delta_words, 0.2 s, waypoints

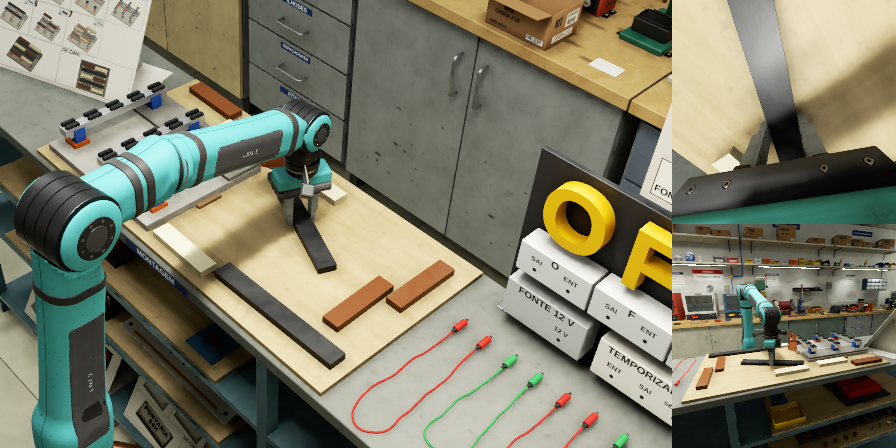R -8 1231 1419, 0 100 0, -93 0 -37, 37. Camera 2119, 3 66 75, 100 -5 0

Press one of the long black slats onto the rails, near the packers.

R up 5 tipaway 0 close 10
